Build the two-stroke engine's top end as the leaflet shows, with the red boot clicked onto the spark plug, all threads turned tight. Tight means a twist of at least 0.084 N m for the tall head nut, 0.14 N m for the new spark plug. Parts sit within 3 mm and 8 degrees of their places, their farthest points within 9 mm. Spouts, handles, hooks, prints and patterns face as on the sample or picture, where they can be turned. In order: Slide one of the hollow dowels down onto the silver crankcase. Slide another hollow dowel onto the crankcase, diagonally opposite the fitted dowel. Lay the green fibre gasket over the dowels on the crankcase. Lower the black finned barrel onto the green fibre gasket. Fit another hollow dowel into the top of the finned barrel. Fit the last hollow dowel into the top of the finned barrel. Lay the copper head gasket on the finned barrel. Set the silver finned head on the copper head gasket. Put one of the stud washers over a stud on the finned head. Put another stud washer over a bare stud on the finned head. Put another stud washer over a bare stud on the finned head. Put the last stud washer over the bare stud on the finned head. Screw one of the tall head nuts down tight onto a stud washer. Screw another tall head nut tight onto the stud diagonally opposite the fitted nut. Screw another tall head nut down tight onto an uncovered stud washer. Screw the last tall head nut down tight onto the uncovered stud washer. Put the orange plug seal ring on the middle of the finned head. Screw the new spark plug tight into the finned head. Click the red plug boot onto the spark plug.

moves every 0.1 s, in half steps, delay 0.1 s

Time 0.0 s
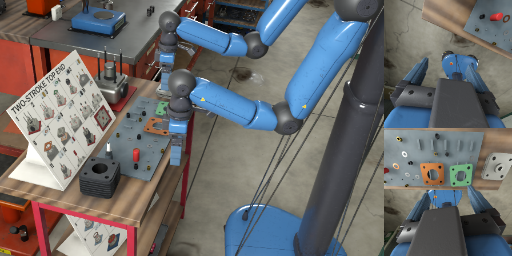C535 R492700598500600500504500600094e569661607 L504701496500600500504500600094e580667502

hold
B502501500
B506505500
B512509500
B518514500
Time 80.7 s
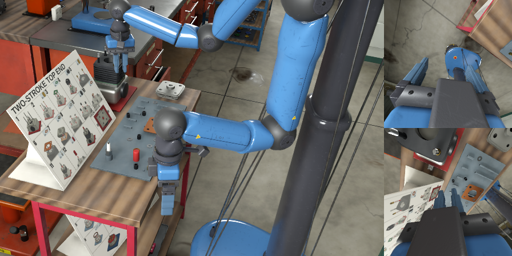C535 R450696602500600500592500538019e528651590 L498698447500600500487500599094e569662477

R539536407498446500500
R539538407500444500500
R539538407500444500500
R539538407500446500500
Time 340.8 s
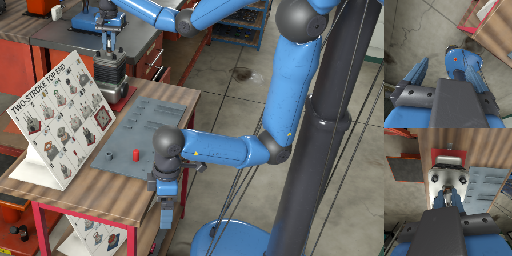C535 R435689635500600500600500492020e508645608 L498711447500600500487500599094e568674478

R500498500500566500500
R500498500500554500500
R500498500500544500500
R500498500500534500500
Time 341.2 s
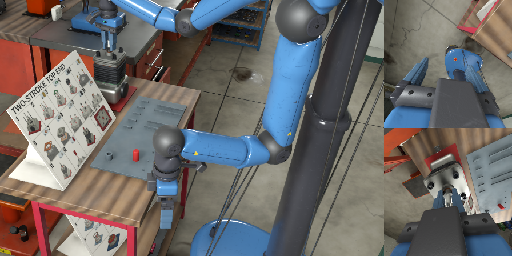C535 R435689635500600500587500451022e508645608 L498711447500600500487500599094e568674478

R500498500500520500500
hold
hold
hold
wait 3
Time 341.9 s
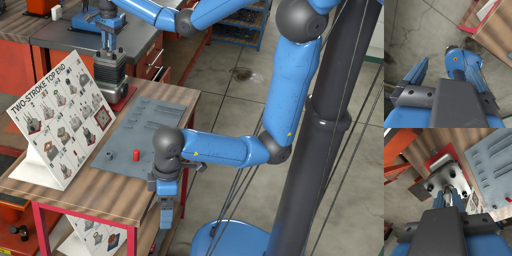C535 R435689635500600500581500441022e508645608 L498711447500600500487500599094e568674478

R500500500500502500510
R500500500500502500509
hold
hold
hold
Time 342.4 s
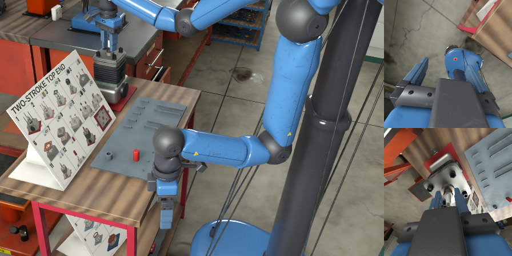C535 R434689635500600500580500441032e508645608 L498711447500600500487500599094e568674478

R502498500
hold
hold
hold
hold
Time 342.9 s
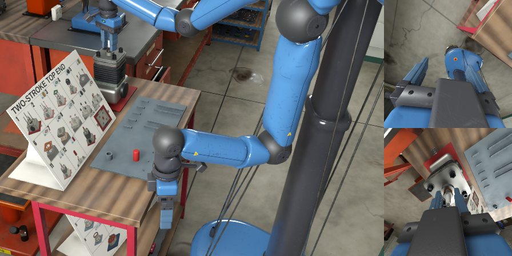C535 R435689635500600500580500440031e508645608 L498711447500600500487500599094e568674478

hold
R500500500
R500498500
R500482500
R500464500500500502500
R498438500505498512500
R498422496508496521500
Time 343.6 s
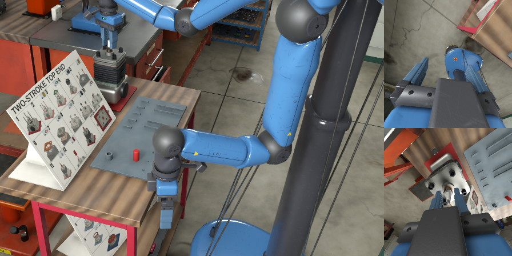C535 R435685635500600500580500441031e508644608 L498711447500600500487500599094e568674478

R508446461508490523500
R522482425508484523500
R531516408505480514500
R534536404502478504500
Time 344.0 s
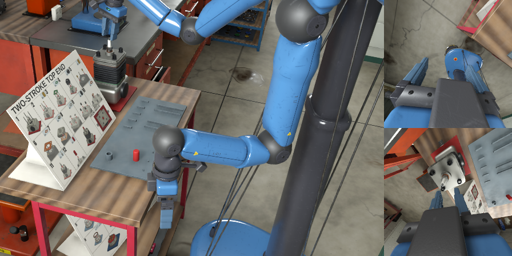C535 R436674627482598506583518447031e515652602 L498711447500600500487500599094e568674478

R532546406500478498500
R533548410497480494500
R535548410497480490500
R535548410499480490500
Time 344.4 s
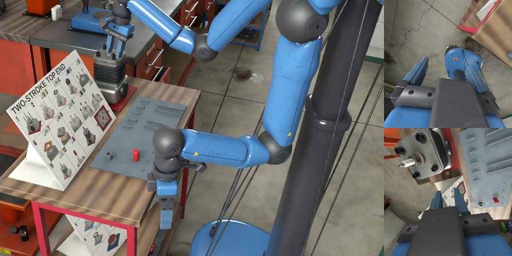C535 R444683607481598503590519461031e525661592 L498711447500600500487500599094e568674477

R537548408499480490500
R537546410499480488500
R537546410499480486500
R535546410499480486500
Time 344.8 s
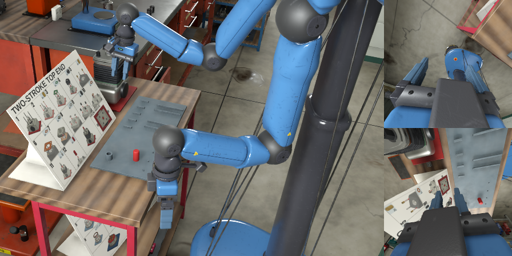C535 R451694587489599501596511476031e532665585 L498711447500600500487500599094e568674478

R535548410501480486500
R535546412501480488500
R535546412499480494500
R535546410500480498500
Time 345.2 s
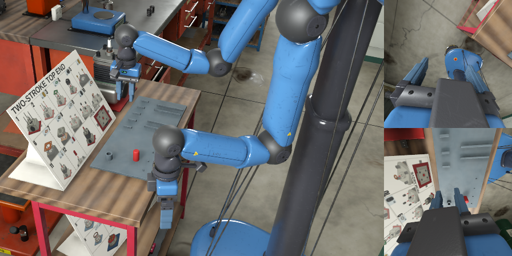C535 R459704567499600500600501491031e536667579 L498711447500600500487500599094e568674478

R533546410500480500500
R533546412498480500500
R529544416498482500500
R526540425498484500500
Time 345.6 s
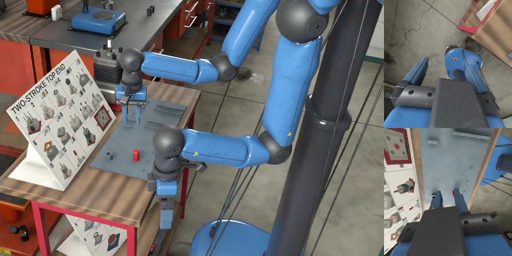C535 R467715547500600501600500506031e541668573 L498711447500600500487500599094e568674478

R520528446498488500500
R512516465500492500500
R506508483500496500500
hold
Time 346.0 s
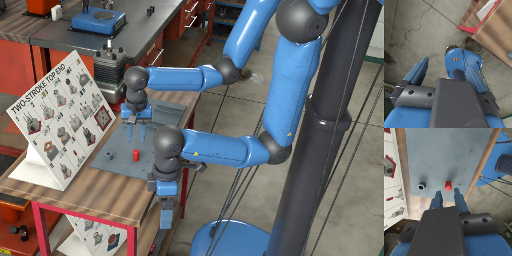C535 R471721534500600501599500516031e542668570 L498711447500600500487500599094e568674478

hold
hold
hold
hold
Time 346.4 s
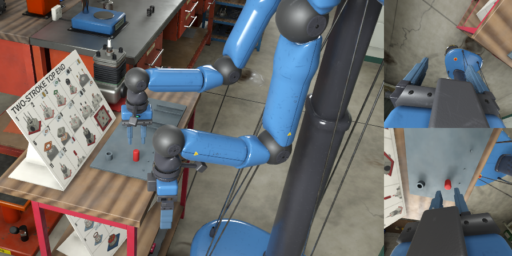C535 R471722534500600500599500516031e542668570 L498711447500600500487500599094e568674478

hold
R500514500
R500530500
R500542500
R500550500
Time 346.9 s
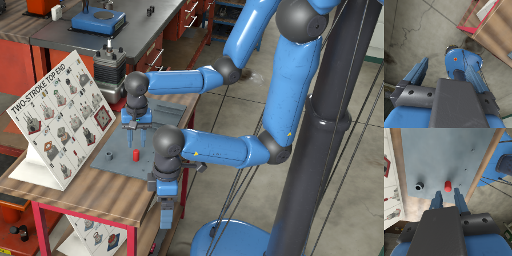C535 R471726534500600500599500516031e542668570 L498711447500600500487500599094e568674478

R500550500
R500542500
R500530500
R500520500
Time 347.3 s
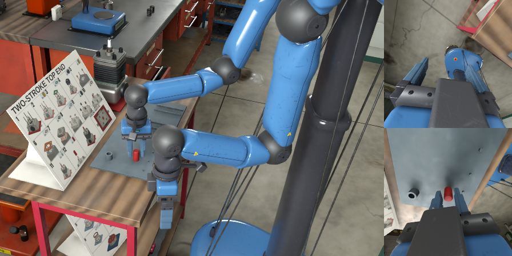C535 R471737534500600500599500516031e542668569 L498711447500600500487500599094e568674478

R500510500
hold
hold
R500498500500500500469
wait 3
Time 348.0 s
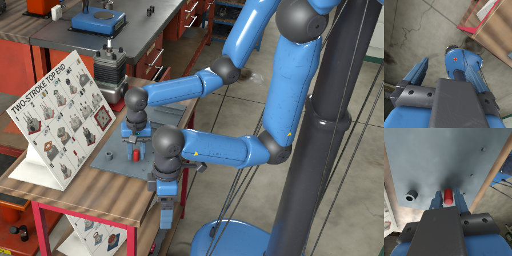C535 R471738534500600500599500516031e542668569 L498711447500600500487500599094e568674478

hold
hold
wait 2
R502496500 L500494500
R502482500e502484502 L500482500e500482500
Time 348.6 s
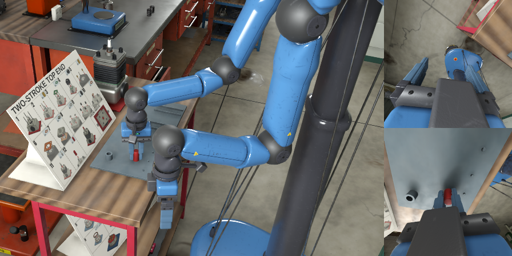C535 R471738534500600500599500516019e542668569 L498711447500600500487500599094e568674478

R500470500e500468500 L500470500e502468502
R500466500e498462500 L500468500e502464502
R502476502e500474500 L502478500e502474502
L502490500
